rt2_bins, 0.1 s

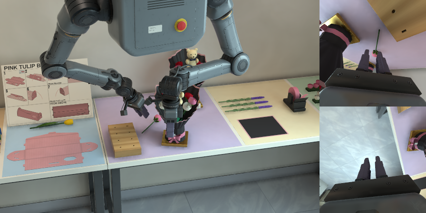R -52 -44 222, 0 0 -100, 90 -43 0, 18. L 304 -77 105, 14 -50 -86, 90 43 -11, 23. Base. Camera -1434 636 1227, 79 -36 -50, -41 -91 1

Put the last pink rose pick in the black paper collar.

0 128 128 128 128 128 128 205 134 120 118 128 121 134 191 128 128 128
